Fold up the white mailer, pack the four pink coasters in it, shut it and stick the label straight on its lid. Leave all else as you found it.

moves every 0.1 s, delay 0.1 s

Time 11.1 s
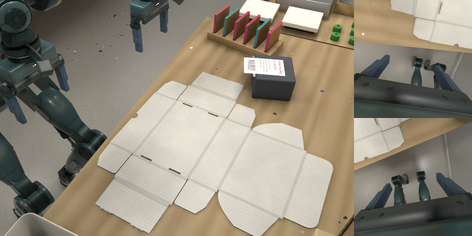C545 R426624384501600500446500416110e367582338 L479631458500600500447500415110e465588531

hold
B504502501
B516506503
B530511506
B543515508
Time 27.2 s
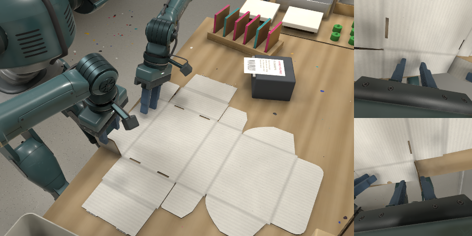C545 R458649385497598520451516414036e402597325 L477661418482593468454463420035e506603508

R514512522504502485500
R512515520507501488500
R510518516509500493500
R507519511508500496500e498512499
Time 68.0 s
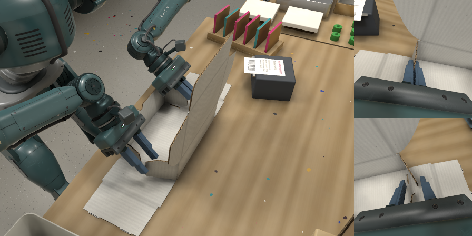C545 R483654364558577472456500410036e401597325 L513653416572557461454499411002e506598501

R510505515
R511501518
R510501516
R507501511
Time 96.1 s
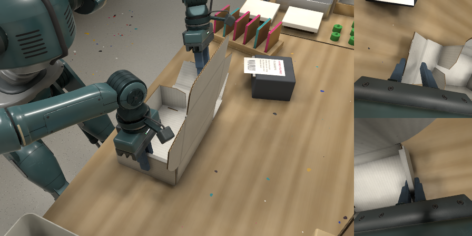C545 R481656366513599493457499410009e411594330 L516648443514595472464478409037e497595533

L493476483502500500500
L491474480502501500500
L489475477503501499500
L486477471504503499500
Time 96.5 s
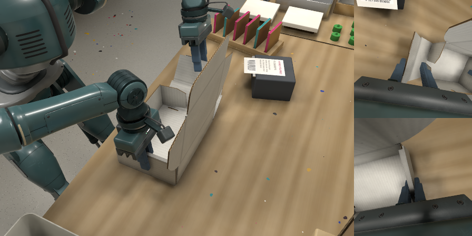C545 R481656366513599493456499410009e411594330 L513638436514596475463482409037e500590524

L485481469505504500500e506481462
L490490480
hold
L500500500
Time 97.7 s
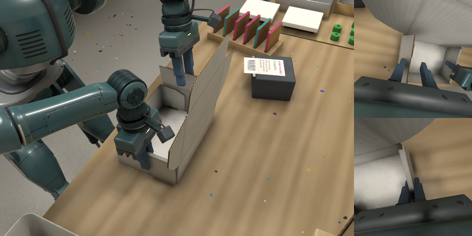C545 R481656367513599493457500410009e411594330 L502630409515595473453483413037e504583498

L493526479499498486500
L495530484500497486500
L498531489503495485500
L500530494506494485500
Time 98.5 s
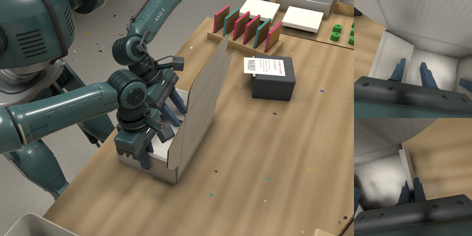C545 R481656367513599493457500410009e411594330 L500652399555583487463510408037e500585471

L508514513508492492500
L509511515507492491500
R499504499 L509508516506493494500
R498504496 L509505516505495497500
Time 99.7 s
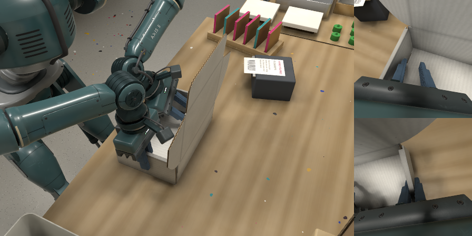C545 R481656367514599495458501409010e410594329 L505658410568573506479527406031e499586467

L509504511502498500500
L508503509498501501500
R495504489 L506501507494504501500
L504499506491506501500
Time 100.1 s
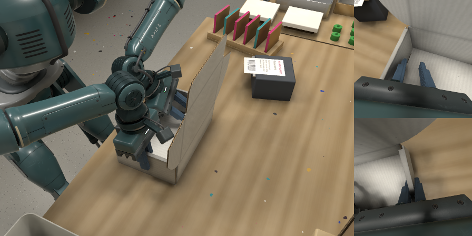C545 R481656367514599495458501409010e410594329 L505658410567574503477525406031e500586468

R496504491 L503500505491506501500
R496504492 L504507505495503501500
R497504493 L505515506
R498504494 L505521505
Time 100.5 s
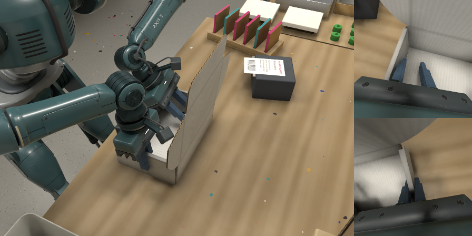C545 R481656367514599495458501409010e410594329 L504658409565574486467512406032e502586476

R499504496 L504524504
R499504497 L503524502e500511494
R500504498 L503522501
R500504499 L502513499
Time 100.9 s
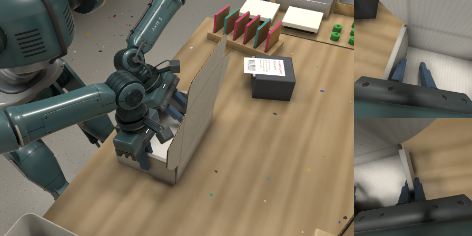C545 R481656366513599494457501410009e410594329 L504659409566574488466514407033e502587474

R501504500 L502501497
R501504501 L501491494
R501504501 L500483492498498500500
R501504501 L495484496504500517500
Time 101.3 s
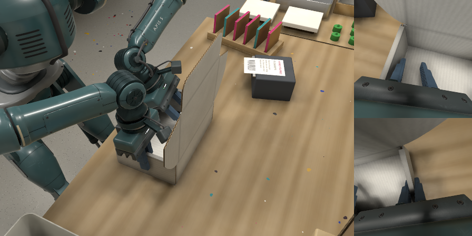C545 R481656367513599494457500410009e410594329 L504658408564576489467514407036e502586474

L492489501509503533500e505496522
L494494501506503526500
L498497499501501510500
hold
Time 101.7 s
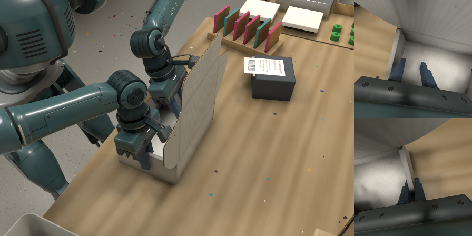C545 R481656367513599494457500410009e411594330 L501653407536593494461510409036e503585480

L500501500500500500500
R500504501500500501527 L499498499500500500540
L494485495500500500540
R500501500 L490470493500500500540
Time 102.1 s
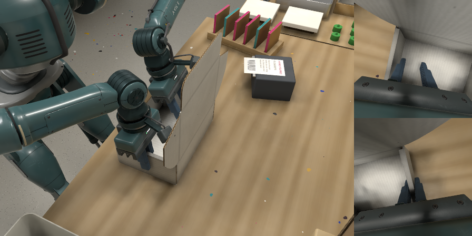C545 R481657367513599494457500410015e411594330 L501652407535594494460509409037e503585480

R498493500 L493461506500500499540
R497486501 L501462525500501499540
R496479502e495487499 L511474545499503500540e503487553
R494474501 L519486558498503500536e502496569
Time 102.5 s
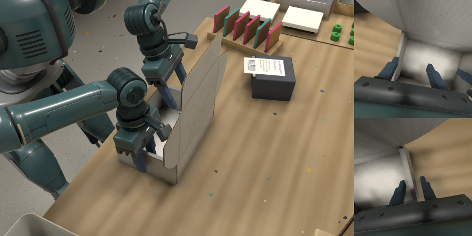C545 R481654367512599494457500410036e411593330 L499637410536593494460510409074e502578485

R491470499500501499500 L523492565497503499500
R486469496500502499500 L525493568498504499500
R480475489499503499500 L525493569498504499500
R474483482498505498500 L525493569498504499500
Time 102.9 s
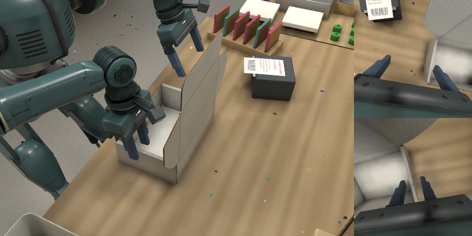C545 R477641367513599494456500410036e406587328 L508632438536592488455506411109e500580518

R469489477498506498500 L523493566498504499500
R467492474498506498500 L522493563498503499500
R465494471498507497500 L523493563498503499500
R464496471497508497500e453503492 L523493563499503499500
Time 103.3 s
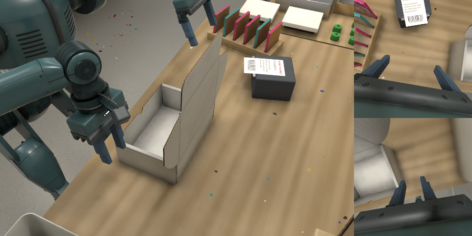C545 R464635357516598490448500414036e391586323 L518629467537591482449503414110e484592549

R464497471497508497500 L523492563499503498500
R465496471498507498500 L523493563498504498500
R466496472498507498500 L523493563498504499500e469521516
R468497474498507498500 L523494562498503499500e476519511
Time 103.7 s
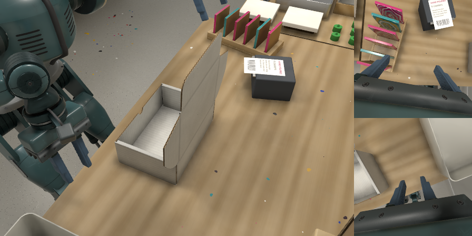C545 R448633344520597485439500421036e369589320 L527626495538590477445501417110e466604564

R472498478498506498500 L520500556499503499500e482515507
R476497480498505498500 L516508547499503499500
R481498484498504499500 L510520527
R486499488499503499500 L504529509
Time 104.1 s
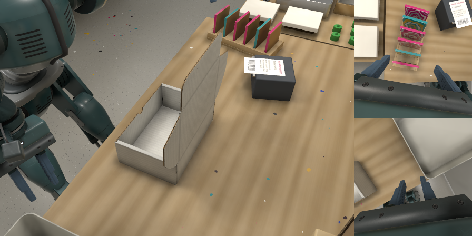C545 R435632333522596480432500427036e353594322 L535625519537588471440499420110e457611568

R492500493 L501521501
L500507500
R500500500
hold
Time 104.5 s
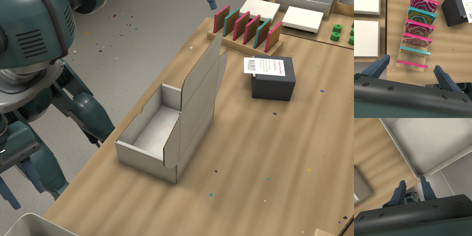C545 R432632330523595479430501429036e348596323 L536634522537588471440500420110e453612569

L500502499
L500513498500499500500
L500526498500498500500
L500529498e494507501
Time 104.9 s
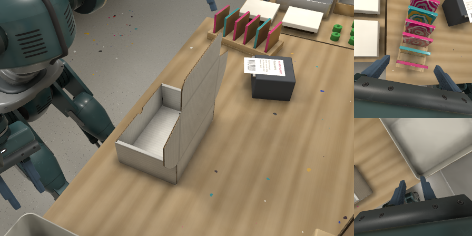C545 R432632330522595479430500429036e348596323 L537636521538588472441500419110e453613569

L500524499
L500514500
hold
hold
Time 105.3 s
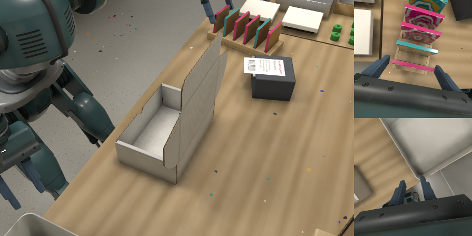C545 R432632330522595479430500429036e348596323 L537646521538588472442500419110e451615570

hold
L500500500500500500460
L500500500500500500460
L500500500500500500460
L500500500500500500460
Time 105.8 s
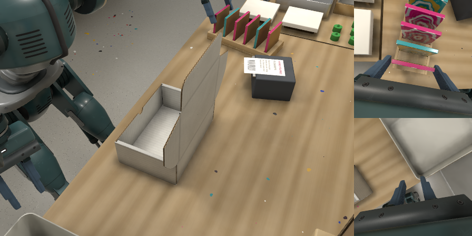C545 R432632330522595479430500429036e348596323 L537646521538588472442500419099e451615570

L500500500500500500460
L500500500500500500490
L500500500500500500490
L500500500500500500490
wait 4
L500488500500500500505
L500474500
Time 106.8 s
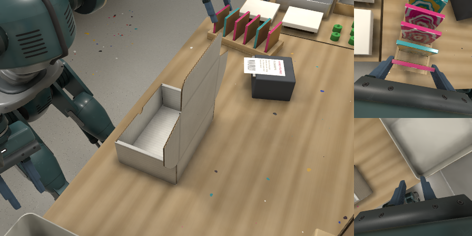C545 R432632330522595479430500429036e348596323 L537646521538588472442500419090e451615570

L500459499
L500449496
L496452487501499501500
L490462475502499502500
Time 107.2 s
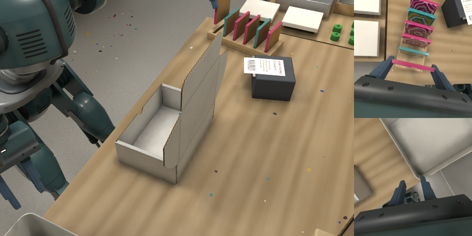C545 R432632330522595479430500429036e348596323 L536630520538588472442500419090e455611569

L485478461502498503500
L480492449502498505500
L477500441503498505500
L476503439503498505500
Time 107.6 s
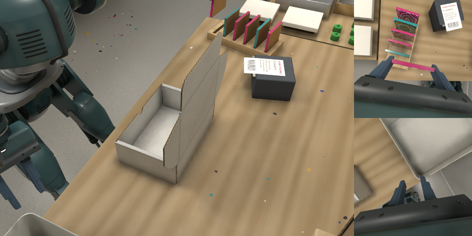C545 R432632330522595479430500429036e348596323 L530619504534591476444499417090e465604565

L475503439502498505500
L475503440502498506500e535472468
L475503438503497506500e535466463
L476503438503497505500
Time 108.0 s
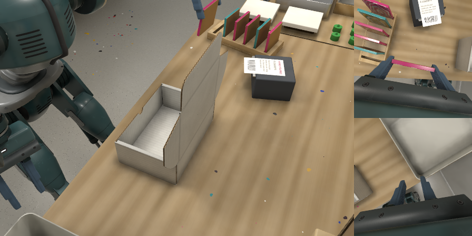C545 R432632330522595479430500429036e348596323 L520621477527594482447499415090e480594554

L476503439502498505500
L476503439502498506500
L476503438503497505500
L476503438503497505500e517477435
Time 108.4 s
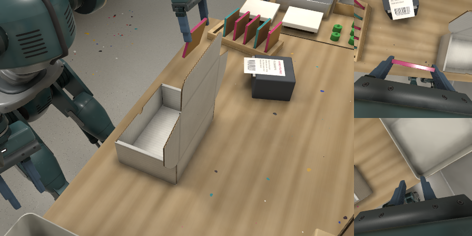C545 R432632330522595479430500429036e348596323 L509622450520597488450499413090e495581531

L475503438502498505500
L476502439502498505500
L476503438502497505500
L476504438502497505500e494494433
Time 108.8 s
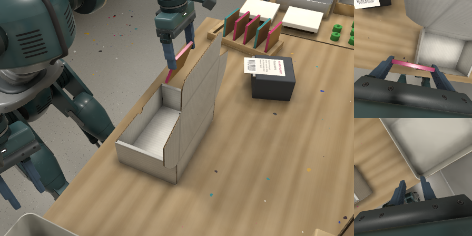C545 R432632330522595479430500429036e348596323 L499624423513599493454500411090e501573501

L479509445502498505500
L483517454502499504500
L490531470501499502500
L495543485
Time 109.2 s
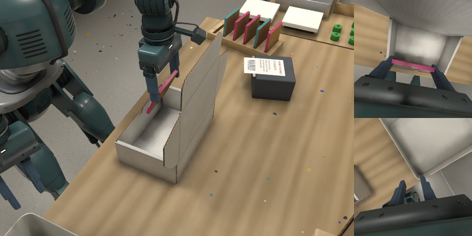C545 R432632330522595479430500429036e348596323 L489628399506600498457500410090e498574474

L499542495499500501500e504518494
L501533500
L502521500
L504513499500500499500
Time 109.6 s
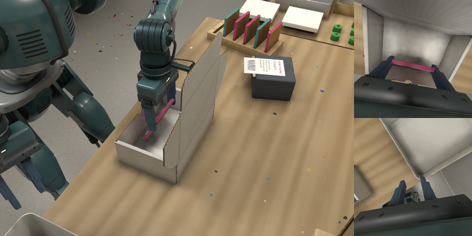C545 R432632330522595479430500429036e348596323 L488645395504600498457500410090e499582469

L508510497499500498500
L513510494498500497500
L514514494498500496500
L512517494498500496500
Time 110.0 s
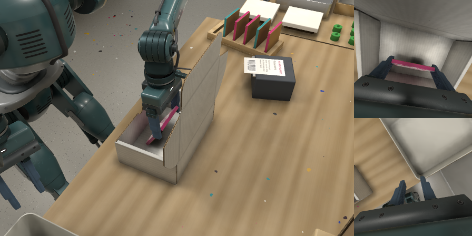C545 R432632330522595479430500429036e348596323 L491650393507600496457500410090e499584469

L510519496498500497500
L508519497499500496500
L505520498498500496500
L503519498498501497500e500505497
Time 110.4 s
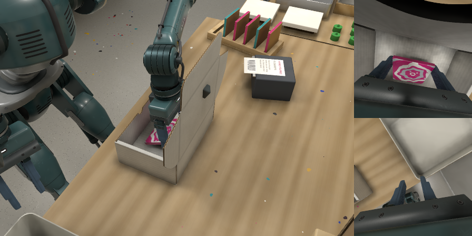C545 R432632330522595479430500429036e348596323 L496658391512599494458500409090e500588467

L502511499499501498500
L501503500
L500501500
hold
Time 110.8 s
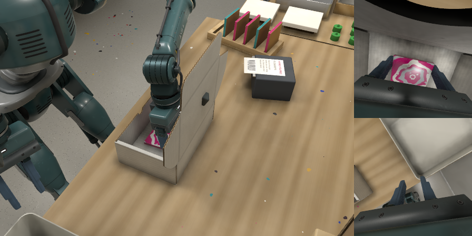C545 R432632330522595479430500429036e348596323 L496663391515599492457500410090e500589467

L500500500500500500519
hold
hold
hold
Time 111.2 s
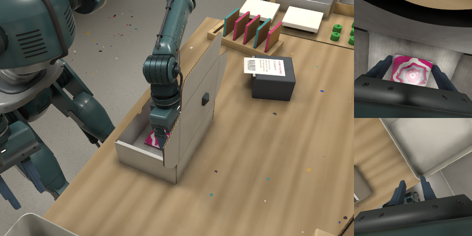C545 R432632330522595479430500429036e348596323 L496663391515599492457500410102e500590467

L500497500
L497485502
L493470504
L490456507
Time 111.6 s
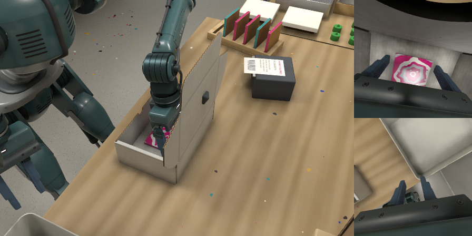C545 R432632330522595479430500429036e348596323 L496660391515599492457499410109e500588467

L490449511e497471514
L496454522500500499500
L503463533499501498500
L512474545498502498500
